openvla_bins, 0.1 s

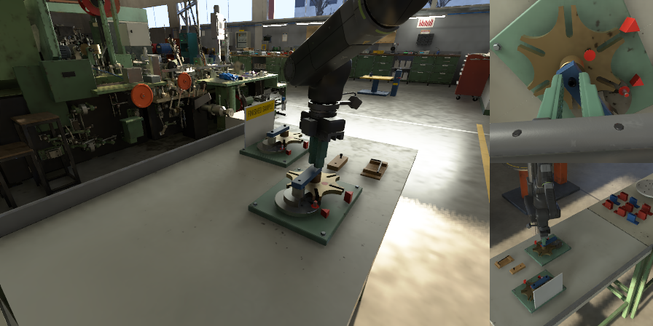R 183 -5 641, 1 90 43, 39 39 -83, 17. Base. Camera 376, -1 -90 -43

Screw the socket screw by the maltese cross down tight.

129 128 128 129 89 110 40 128 128 128
